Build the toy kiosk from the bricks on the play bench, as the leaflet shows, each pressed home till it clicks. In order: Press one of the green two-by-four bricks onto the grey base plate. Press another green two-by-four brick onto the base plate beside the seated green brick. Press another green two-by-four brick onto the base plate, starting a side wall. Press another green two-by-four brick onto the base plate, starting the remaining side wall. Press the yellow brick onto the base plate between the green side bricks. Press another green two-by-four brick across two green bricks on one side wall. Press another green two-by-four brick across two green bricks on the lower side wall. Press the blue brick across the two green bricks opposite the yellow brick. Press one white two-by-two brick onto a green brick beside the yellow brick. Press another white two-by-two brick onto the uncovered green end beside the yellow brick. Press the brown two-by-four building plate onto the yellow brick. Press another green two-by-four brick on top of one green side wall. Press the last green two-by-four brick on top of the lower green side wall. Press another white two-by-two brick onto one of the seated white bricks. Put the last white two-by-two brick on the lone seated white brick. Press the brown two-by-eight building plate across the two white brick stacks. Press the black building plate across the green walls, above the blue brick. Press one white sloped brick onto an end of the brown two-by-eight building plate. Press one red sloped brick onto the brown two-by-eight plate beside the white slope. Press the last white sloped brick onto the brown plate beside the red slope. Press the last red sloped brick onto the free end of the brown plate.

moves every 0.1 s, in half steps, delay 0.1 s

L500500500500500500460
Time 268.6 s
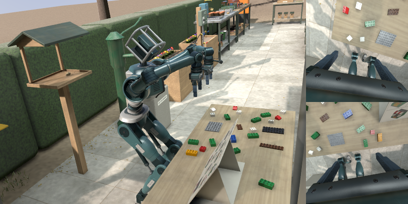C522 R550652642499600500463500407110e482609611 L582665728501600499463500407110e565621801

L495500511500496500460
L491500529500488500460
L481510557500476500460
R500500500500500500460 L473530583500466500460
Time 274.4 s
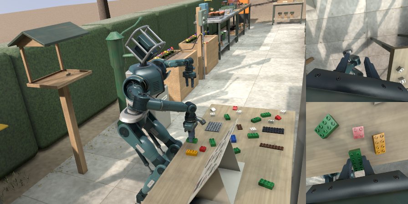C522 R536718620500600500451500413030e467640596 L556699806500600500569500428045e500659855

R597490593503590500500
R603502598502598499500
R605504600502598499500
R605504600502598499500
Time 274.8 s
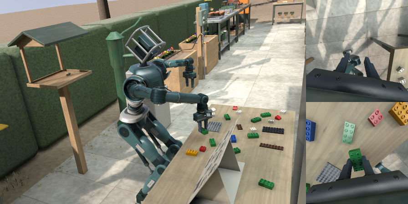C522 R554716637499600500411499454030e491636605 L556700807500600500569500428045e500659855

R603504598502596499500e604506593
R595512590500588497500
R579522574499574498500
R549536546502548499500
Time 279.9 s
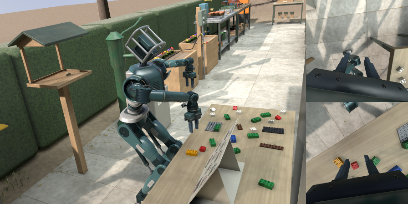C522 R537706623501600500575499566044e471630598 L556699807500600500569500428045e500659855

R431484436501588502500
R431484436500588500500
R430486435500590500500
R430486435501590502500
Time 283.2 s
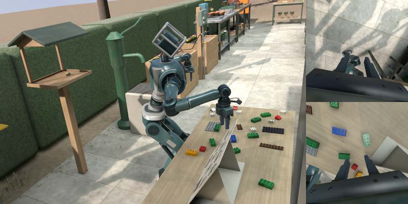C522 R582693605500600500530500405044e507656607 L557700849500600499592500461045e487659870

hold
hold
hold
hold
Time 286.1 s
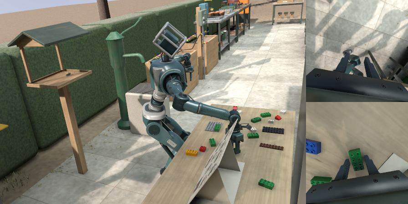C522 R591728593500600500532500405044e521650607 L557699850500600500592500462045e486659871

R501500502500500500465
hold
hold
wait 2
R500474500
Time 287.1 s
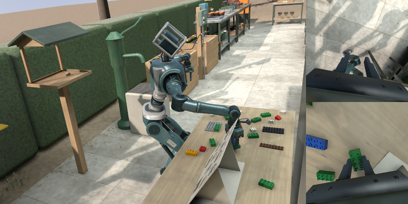C522 R591720595501600500540500408030e518650607 L557699850500600500592500462045e486659871

R499488564498416501500
R498500567498412501500
R499500569500410500500
R499500569500410500500
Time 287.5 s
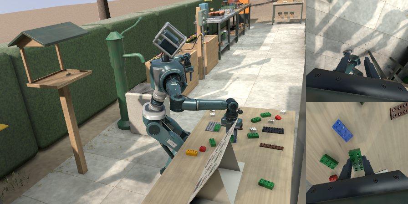C522 R591715608500600499585500447030e516651607 L557699850500600500592500462045e486659871

R498502567500412500500
R498500567500412500500
R499500569500412500500
R499500569500412500500
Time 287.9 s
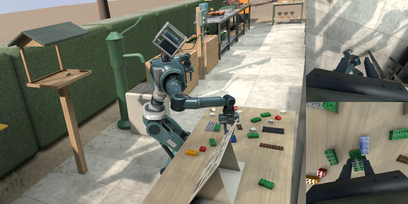C522 R591715623500600500599500512030e518650607 L557699850500600500592500462045e486659871

R498500567500412500500
R498500567500410500500
R498502567500410500500
R499500569500412500500
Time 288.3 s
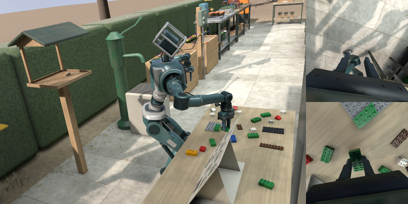C522 R590715638500600500570500571030e523648607 L557699850500600500592500462045e486659871

R499500569500412500500
R498500567500412500500e545484508 Le498500501
R498500567500412500500
R500498566500412500500
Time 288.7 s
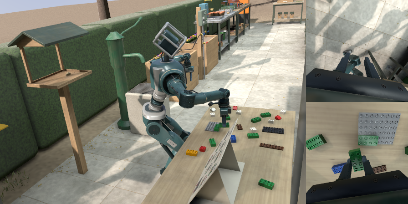C522 R590716653500600500511500599030e531646608 L557699850500600500592500462045e486659871

R498502567500410500500
R498502567500412500500
R498500567500414500500e558482523
R499504562500418500500e557480526
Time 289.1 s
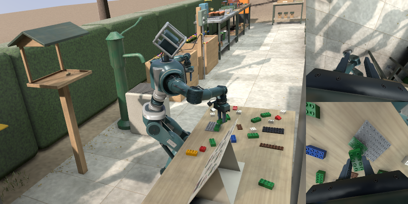C522 R590716665500600500454500589030e543643612 L557699850500600500592500462045e486659871

R499508554500428500500
R498516538500450500500
R499518523502472499500
R501512509502488499500
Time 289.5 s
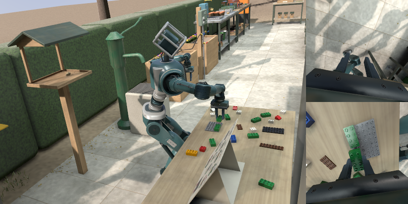C522 R590718679500600500412500547030e554640617 L557699850500600500592500462045e486659871

hold
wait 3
R500500500
hold
hold
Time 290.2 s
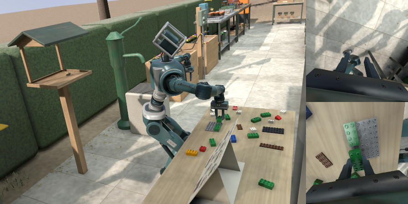C522 R590719680500600500409500542030e555641617 L557699850500600500592500462045e486659871

R498506497
R495512493498500501500
R497520495
R499526498
R499524498
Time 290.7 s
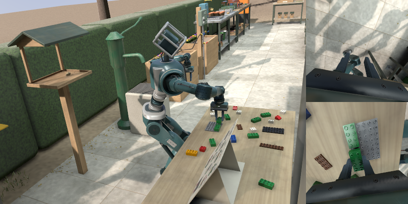C522 R590722679500600500409500542030e555641617 L557699850500600500592500462045e486659871

R499514498
hold
hold
hold
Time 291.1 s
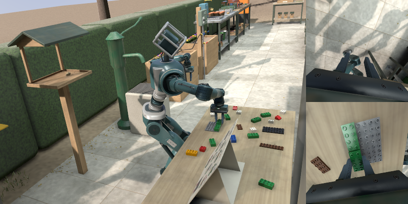C522 R589725679500600500409500542030e555643618 L557699850500600500592500462045e486659871

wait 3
R500502500
R499504498
R499504498
R500506500
R500512500
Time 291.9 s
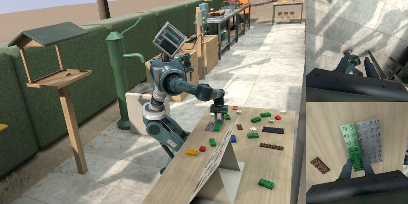C522 R589726678500600500409500542030e555643617 L557699850500600500592500462045e486659871

R500518500
R500524500
R500526500
R500524500
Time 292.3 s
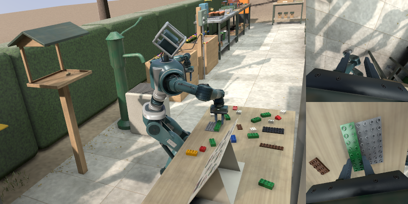C522 R589727678500600499409501542030e556643618 L556699850500600500592500462045e486659871

hold
hold
R500512500
R500502500501500502511
R500500500
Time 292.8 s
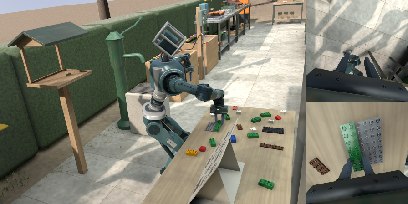C522 R589727678500600499409500542030e556644618 L556700850500600500592500462045e486659871

hold
hold
R500496500500500500503
R502476499
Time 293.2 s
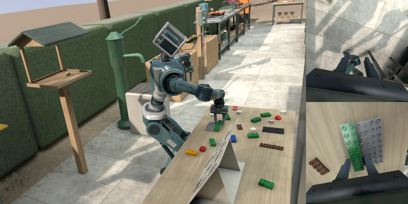C522 R589727679499600500409500542041e556644618 L557699850500600500592500462045e486659871

R507454500500504500500
R540446501500514500500e509472506
R577452502500524500500 Le500502500
R607470503500532500500
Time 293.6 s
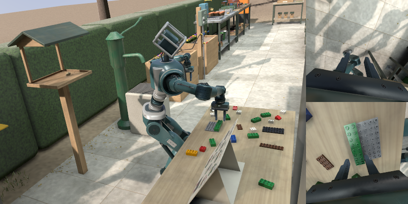C522 R593719678500600500411500546044e556640618 L557699850500600500592500462045e486658871

R622488503500538500500
R629496502500540500500e566488556
R630498504502540499500
R632496503500540497500
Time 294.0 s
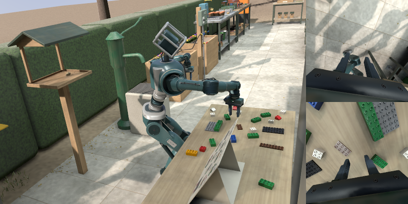C522 R618715679499600500427499568044e568638627 L557699850500600500592500462045e486659871

R629496502499538498500
R620500504499536498500
R603506504499532498500
R572514501499522498500
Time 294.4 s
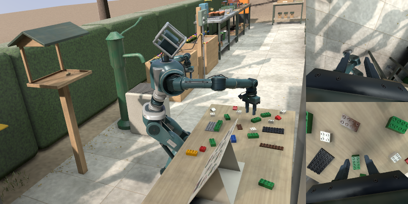C522 R645714680499600500449499586044e582640644 L557699850500600500592500462045e486659871

R540520498499512498500
R518516497
hold
hold
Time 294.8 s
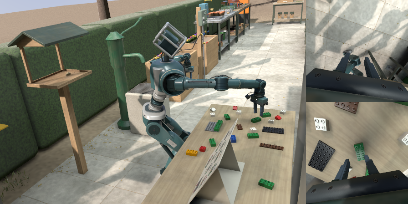C522 R656717680500600500459500591044e588645654 L557699850500600500592500462045e486659871

R500502500
hold
hold
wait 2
R490522510500502500500
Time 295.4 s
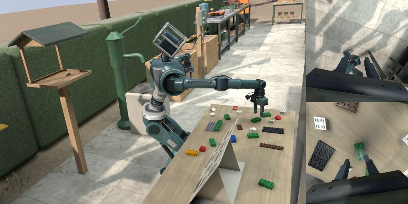C522 R656717680500600500459500591044e588645654 L557699850500600500592500462045e486659871

R480542517
R484550512
R495544503
R498532501
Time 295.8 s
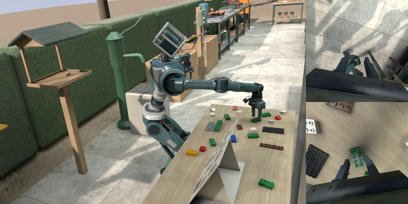C522 R653725682500600500460500592044e587647653 L557699850500600500592500462045e486659871

R500516500500500500460
R500506500500500500460
R501500502500500500460
R501498502500500500464
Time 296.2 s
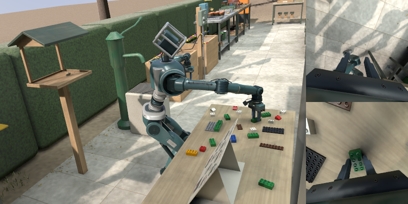C522 R653729682500600500460500592032e588650654 L557699850500600500592500462045e486659871

hold
R500500500
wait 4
R499500498
hold
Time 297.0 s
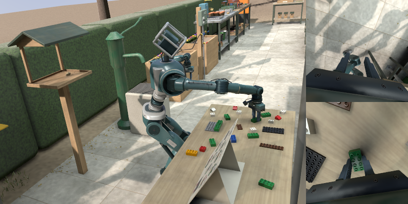C522 R653729682500600500460500592030e588650654 L557699850500600500592500462045e486659871

hold
hold
R500476500
R496452501
R472438515500506500500e487452475
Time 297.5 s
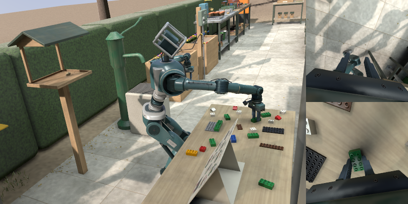C522 R653727682500600500460500592030e588649653 L557699850500600500592500462045e486659871

R444442532501512502500
R418464550501518502500
R401490560501522502500
R391500564500524500500
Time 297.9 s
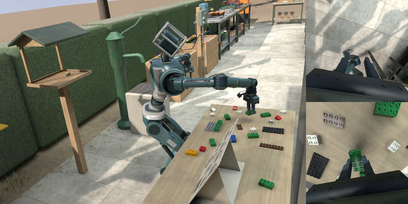C522 R642716689500600500468500595030e584639646 L557699850500600500592500462045e486659871

R388502567501524502500
R390502565501524502500
R390504565501524502500e501480509
R390502565501524502500e507482517
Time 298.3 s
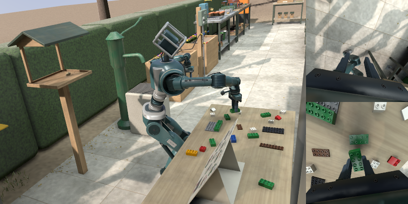C522 R619716703500600500485500599030e581636643 L557699850500600500592500462045e486659871

R391502564501524502500e513488525
R399502559501522502500
R412502552498520501500
R433502540498516501500
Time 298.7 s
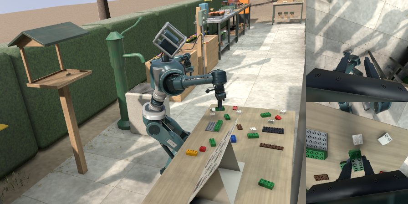C522 R596716716500600500502500600030e583632648 L557699850500600500592500462045e486659871

R454502528501510502500
R478500513
R493500505
hold
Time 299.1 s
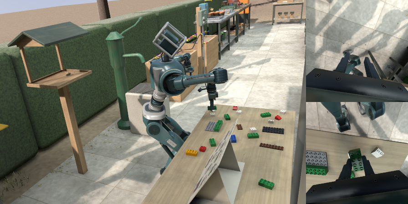C522 R585716723500600500510500600030e586632653 L557699850500600500592500462045e486659871

hold
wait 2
B500498497
B499493490
B499486479
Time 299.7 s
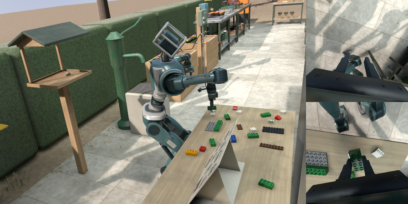C522 R585716722500600500510500599030e586632653 L557700849500600500592500461045e486659871

B499479468
B499474460
B498470454
B498468451
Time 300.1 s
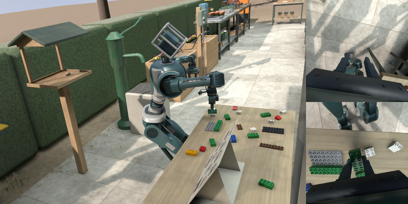C522 R582716704500600500520500598030e578632638 L568699833500600500588500452045e497659864

B498467450
B498468451
B498471455
B498476463
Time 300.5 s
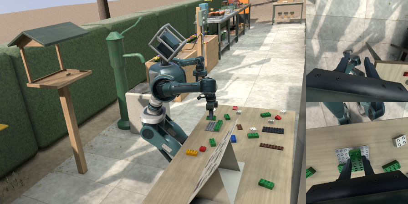C522 R575716678500600500535500594030e560632613 L580699808500600500579500439045e515659849

B499482472
B499489482
B500495492
hold
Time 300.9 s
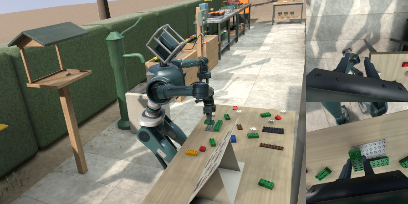C522 R569716666500600501542499591030e548632600 L584699795500600500575500433045e524659839

hold
hold
hold
R500502500
R501506502
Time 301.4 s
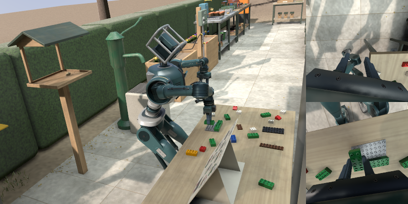C522 R570716666500600500542500591030e548632600 L584699795500600500575500433045e524659838

R501514502
R500518500
R500512500
R500504500
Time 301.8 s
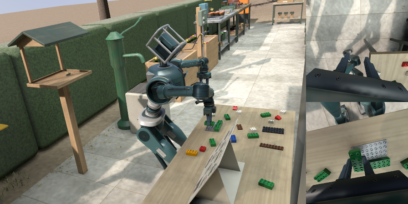C522 R570719666500600500542500591030e549634600 L584699795500600500575500433045e524659838

hold
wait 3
R501500502
R501500502500502500500
hold
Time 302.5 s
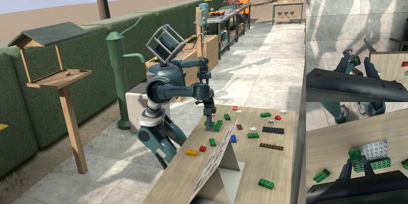C522 R570719666500600500542500591030e549634600 L584699795500600500575500433045e524659838

hold
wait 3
R500510497
R498518497
R499522498
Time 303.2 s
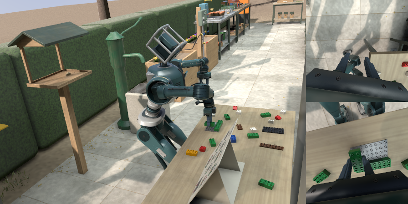C522 R570720666500600500543500590030e549635600 L584699795500600500575500433045e524659838

R500520500
R502516499
R502512499
hold
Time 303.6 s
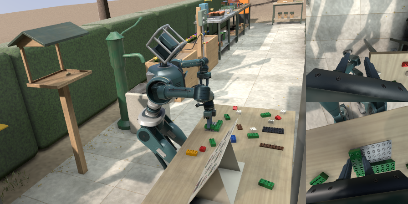C522 R570724666500600500543500590030e550637601 L584699795500600500575500433045e524659838

hold
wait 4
R500502500
R500504500
R500506500
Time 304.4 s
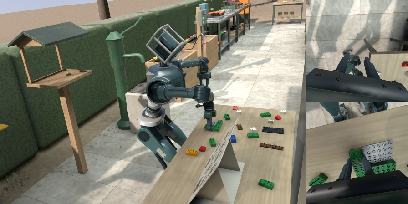C522 R570725666500600500543500590030e550638601 L584699795500600500575500433045e524659838

R500506500
R500512500
R500518500
R500524500
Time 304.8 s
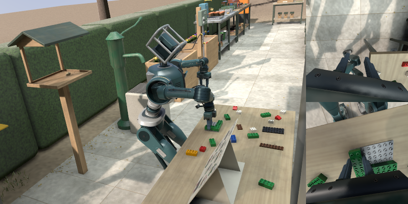C522 R570726666500600500543500590030e550638601 L584699795500600500575500433045e525659838

R500528500
hold
hold
hold
R500512500
